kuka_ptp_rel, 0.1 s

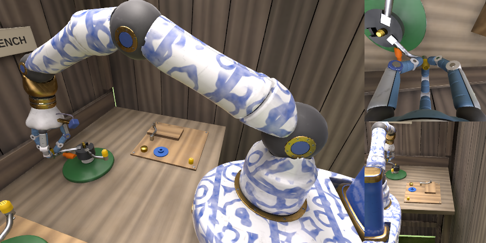R joints -4 56 -12 60 22 61 -76, 687 10 108, 9 15 -98, 45 87 17, 12, tips 0 -14 145, 12 7 146, -13 8 146. Torso joints 592. Base. Camera 189 354 506, 21 -83 -52, -97 -26 3

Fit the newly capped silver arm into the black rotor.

PTP_REL {A1 0.17, A2 0.17, A3 0.21, A4 0.11, A5 0.19, A6 -0.34, A7 -0.24}
GRIP(0.0)
